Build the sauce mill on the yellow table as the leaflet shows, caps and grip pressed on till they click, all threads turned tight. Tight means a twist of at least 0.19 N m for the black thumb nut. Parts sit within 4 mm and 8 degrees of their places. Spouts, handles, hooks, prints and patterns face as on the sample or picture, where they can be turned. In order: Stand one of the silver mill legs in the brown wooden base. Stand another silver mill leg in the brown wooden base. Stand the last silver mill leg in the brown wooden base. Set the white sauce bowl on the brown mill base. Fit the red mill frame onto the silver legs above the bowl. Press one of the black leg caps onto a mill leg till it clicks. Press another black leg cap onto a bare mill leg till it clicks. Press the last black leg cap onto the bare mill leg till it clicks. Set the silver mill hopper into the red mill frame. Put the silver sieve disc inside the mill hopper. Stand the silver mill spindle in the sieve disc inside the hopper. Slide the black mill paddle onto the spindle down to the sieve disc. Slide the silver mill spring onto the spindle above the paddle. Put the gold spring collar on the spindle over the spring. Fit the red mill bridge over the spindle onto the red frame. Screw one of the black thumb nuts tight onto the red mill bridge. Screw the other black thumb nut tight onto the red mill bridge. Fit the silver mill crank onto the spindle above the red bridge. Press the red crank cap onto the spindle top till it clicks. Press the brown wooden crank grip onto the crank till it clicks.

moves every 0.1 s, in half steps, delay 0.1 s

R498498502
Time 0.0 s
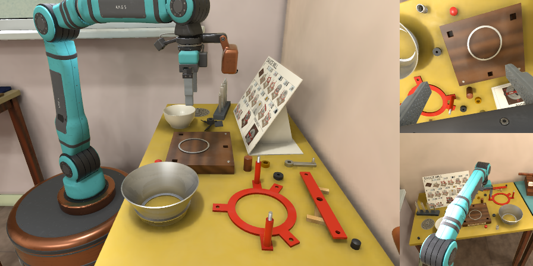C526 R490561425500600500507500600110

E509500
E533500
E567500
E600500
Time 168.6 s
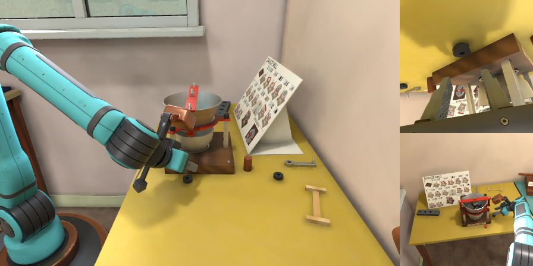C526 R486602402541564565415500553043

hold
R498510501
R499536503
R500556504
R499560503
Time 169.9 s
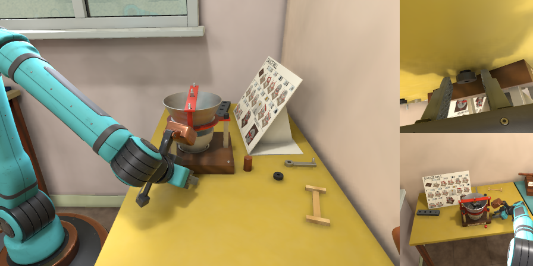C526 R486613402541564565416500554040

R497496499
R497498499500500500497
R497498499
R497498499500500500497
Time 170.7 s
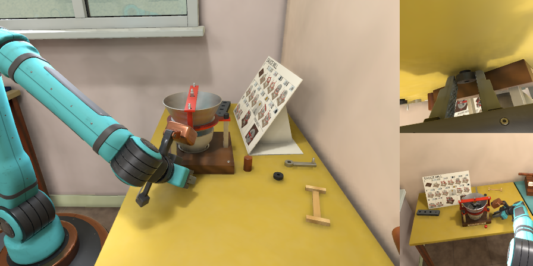C526 R486613402541565565415500553028

R497498499500500500500
R499498498500500500497
hold
R498498501
hold
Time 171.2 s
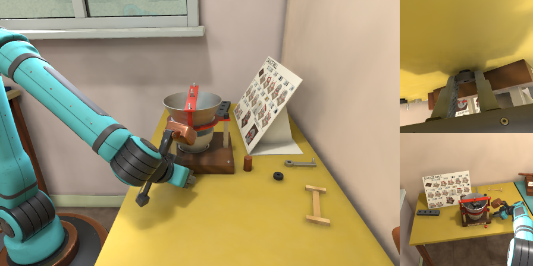C526 R486613402541565565415500553026

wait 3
R497500499
hold
hold
R497476499
R497448499
R498406501
R498374501
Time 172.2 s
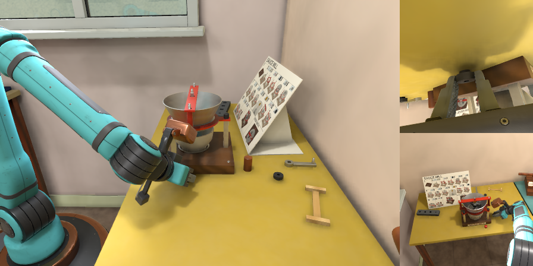C526 R486609402541565564415500553026

R498352501
R497342499
R498336501
R497336504500504500500
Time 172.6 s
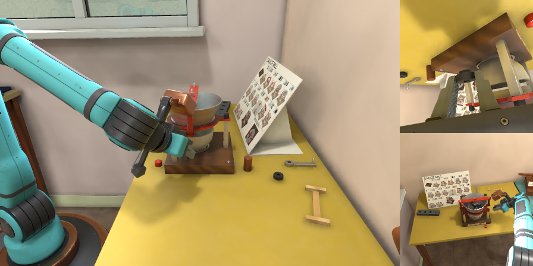C526 R486586402541565564416500554026

R500336513500510500500
R501340524500518500500
R507354542500530500500
R510374557501538497500
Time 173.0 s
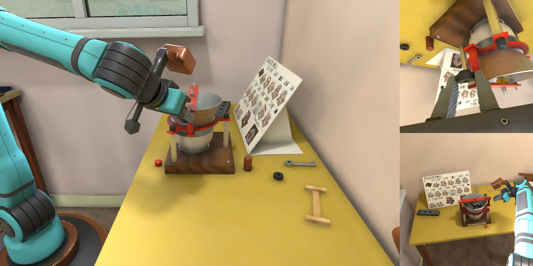C526 R487560405544566561419500559026

R510424553501538497500
R506468543502530496500
R503498523
hold
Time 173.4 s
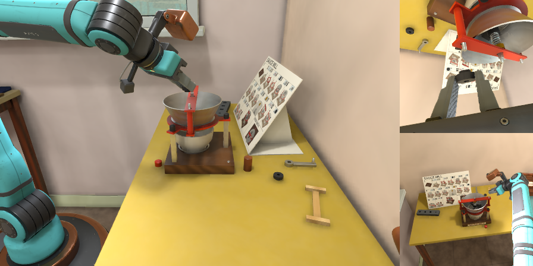C526 R489549413556565551432500574026

hold
hold
R497498500
hold
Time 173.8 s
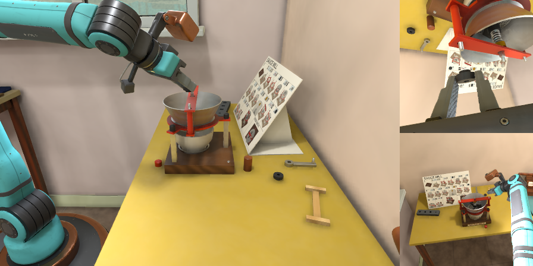C526 R489549413557564551433500574026

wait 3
R499516501
R499532501
R499544501501500501500
R499544501501498501500
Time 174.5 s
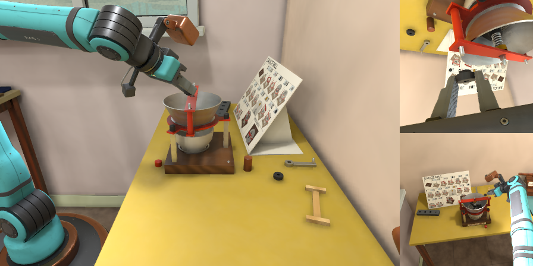C526 R489554414557564551433500574026

R497536500499486501500
R497528500499470501500
R497522500500458500500
R497520500502454499500
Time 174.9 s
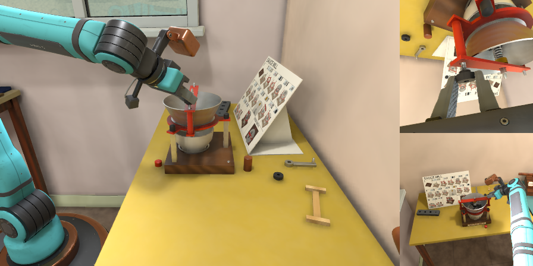C526 R489559414550565557424500566026

R496514501502466499500
hold
hold
hold
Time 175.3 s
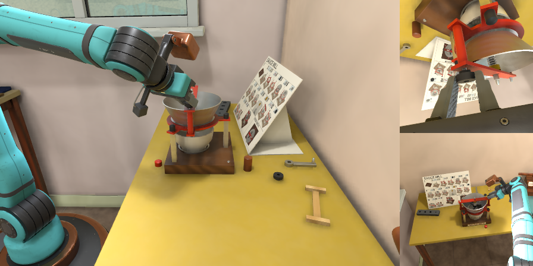C526 R489560414542564565416500554026

hold
R498506501499498503516
hold
hold
hold
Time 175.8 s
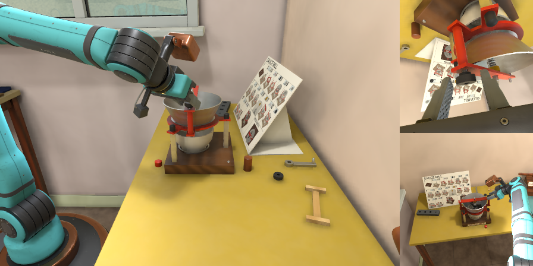C526 R489562414540565565415499553042

R495494498499498498500
R497496499490490494500
R497496499477480487500
R497498499459464480500
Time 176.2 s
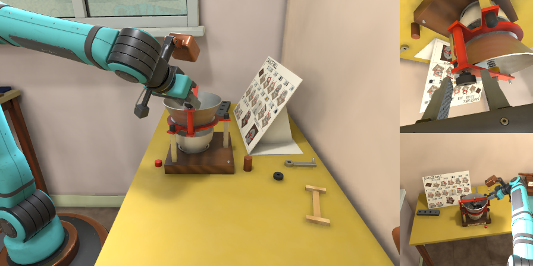C526 R489561414540566564414502551042

R497498499444448475500
R496498500430426470500
R497498497419408469500
R495498497415392472500
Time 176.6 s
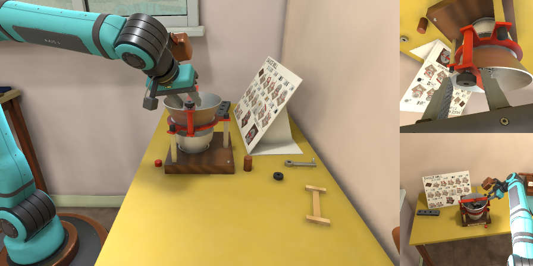C526 R489562414532579552405526518042

R496496496415382480500
R495498495421376489500
R496498494427374498500
R497496494440384504500
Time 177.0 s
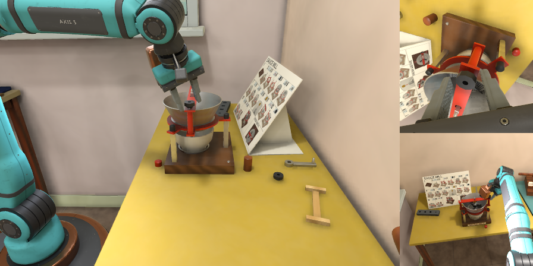C526 R489562413514596523427525437042

R497496495451400510500
R496496495463424512500
R496496498474444511497
R496498500485466507500
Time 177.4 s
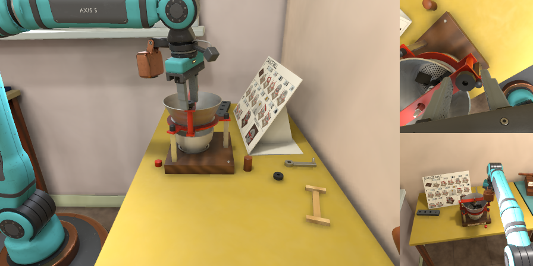C526 R488561413502600503465504406039

R497498499493484505497
hold
R498498499500498500497
hold
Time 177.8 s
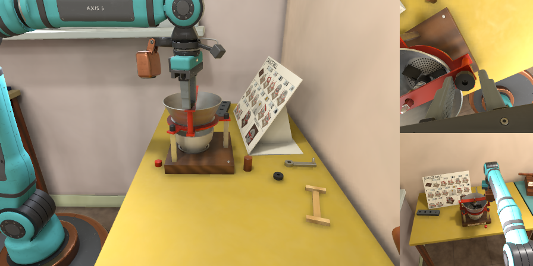C526 R488562413500600500472500404033

R496498499500500500497
hold
R498496499500500500497
hold
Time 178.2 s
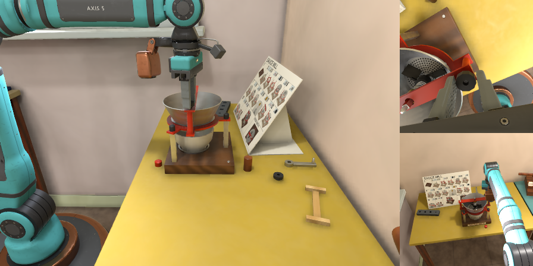C526 R488562413500600500472500404028

R498496499500500500497
hold
hold
hold
R496498499499546498500
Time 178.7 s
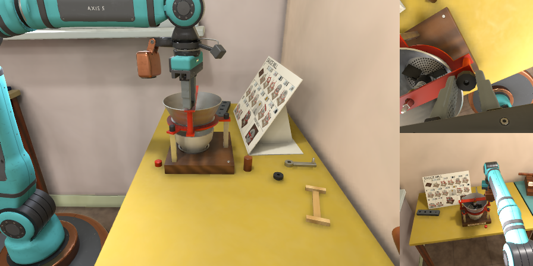C526 R488562413500600500472500404027

R496498499499590498500
R496498499500626500500
R496500500500638500500
R496500498500642500500
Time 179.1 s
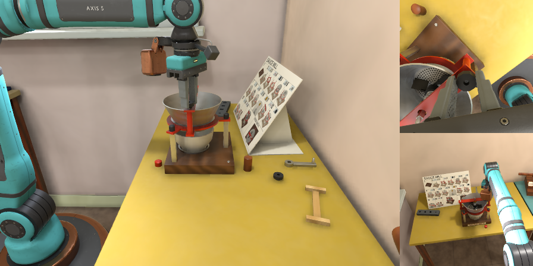C526 R488562413500600500432500427027

R496500499500644500500
R496500500500644500500
R496500501500644500500
R494500499500644500500
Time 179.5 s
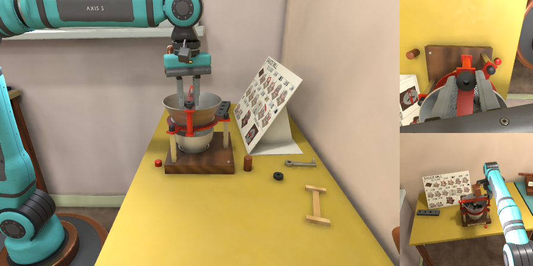C526 R488562413500600500400500498027

R494500500500644500500
R496500501500644500500
R496500502500644500500
R497500503500644500500
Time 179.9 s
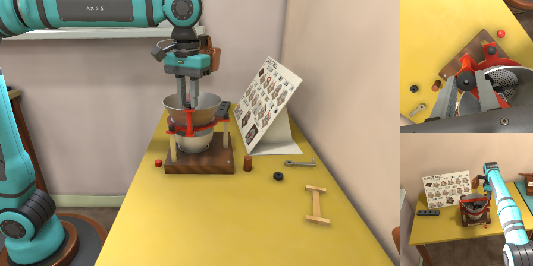C526 R488562413500600500429500570027

R497500500500644500500
R497500501500644500500
R498500501500644500500
R498500502500644500500
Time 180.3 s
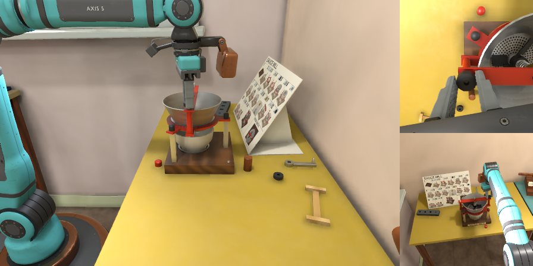C526 R488562413500600500511500599027

R498500502500644500500
R498500501500644500500
R498500501500644500500
R500500500500644500500
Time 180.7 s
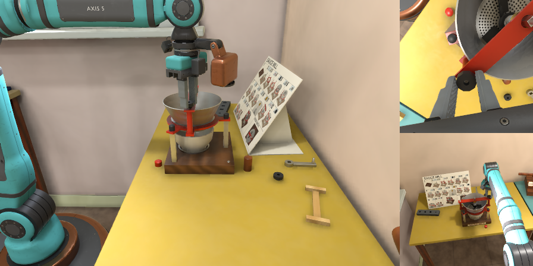C526 R488562413500600500579500561027

R500500500500644500500
R500500500500644500500
R498500499500644500500
R498500500500644500500
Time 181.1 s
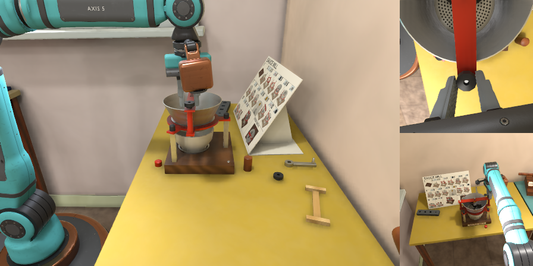C526 R488562413500600500599500486027

R498500498500644500500
R497500499500644500500
R498500497500644500500
R497500497500644500500
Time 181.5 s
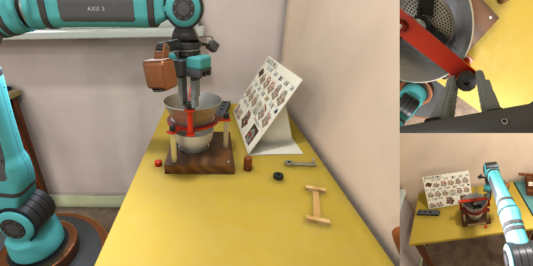C526 R488562413500600500558500419027

R497500498500616500500
R498500499500574500500
hold
hold
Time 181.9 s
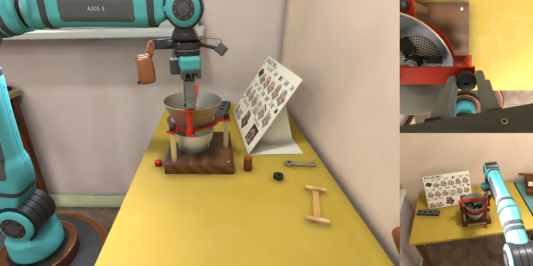C526 R488562413500600500513500401027

hold
hold
R496500498500498500512
hold
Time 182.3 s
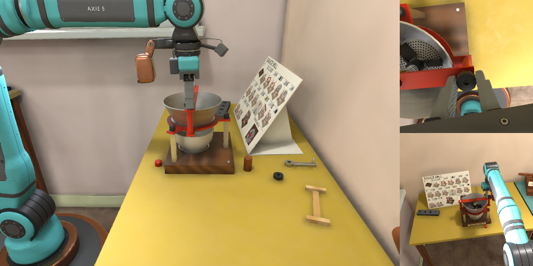C526 R489562413500600500510500400027

hold
hold
R498496500500490500500
R498496502500452500500
